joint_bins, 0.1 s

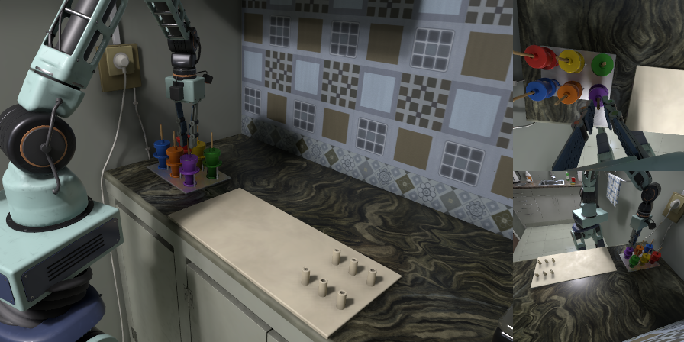R joints 21 30 33 102 -20 54 20, 515 40 152, 0 0 -100, 1 -100 0, 20. Torso joints 390. Base. Camera -378 -642 560, 81 41 -42, 46 -89 2

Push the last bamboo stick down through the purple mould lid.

128 128 128 128 128 128 128 37 128 128 128 128
